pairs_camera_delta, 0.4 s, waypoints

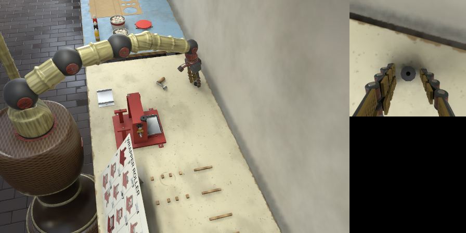R 127 -210 1744, 16 56 81, 53 64 -55, 47. Base. Camera 1176, 4 -67 -74

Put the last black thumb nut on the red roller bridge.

position x=+0 y=+1 z=+0 grip=-30 | base forward=+0 left=+0 turn_left=+0.0
